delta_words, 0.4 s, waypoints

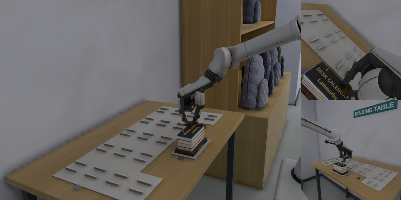R 150 441 1106, 0 100 -1, -95 0 31, 0, tips 7 52 177, 35 81 179, 9 63 100, -14 58 89, -30 57 80. Base. Camera 542, -1 30 95, 100 5 0

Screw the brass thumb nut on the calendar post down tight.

R right 0t515504498i490495497m500500499r500500499l500500500 B500500500
